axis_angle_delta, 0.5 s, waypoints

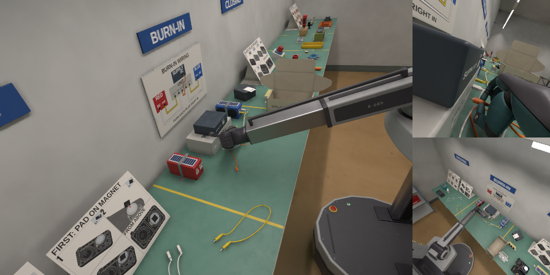R 808 -120 34, 28 -42 -86, -30 -89 34, 0, tips 17 37 104, 19 57 103, 7 32 71, -8 28 65, -17 31 56. Base. Camera 565 873 785, 29 -76 -58, -96 -25 -15

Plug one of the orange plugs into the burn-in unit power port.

position: 0.7 -0.2 -0.1; rotation: 0.03 -0.50 0.86 0.1; thumb: 0.2 1.6 -1.0; index: 0.3 -1.5 -1.1; middle: 0.0 0.0 0.0; ring: 0.0 0.0 -0.2; little: 0.0 0.0 0.1
base: 0.0 -0.1 0.0
